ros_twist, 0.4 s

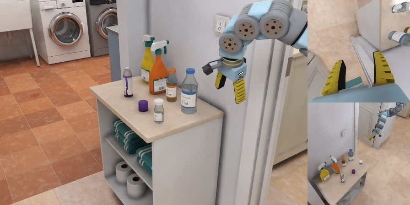R 591 -73 237, 22 -24 -95, 98 5 21, 74. Base. Camera -125 640 678, 78 -45 -43, -51 -86 -1

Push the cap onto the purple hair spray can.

twist: {linear: {x: 0.029, y: 0.181, z: -0.055}, angular: {x: -0.57, y: 0.09, z: 0.89}}
gripper: {position: 0.074}
cmd_vel: {linear: {x: 0.000, y: 0.000}, angular: {z: 0.000}}
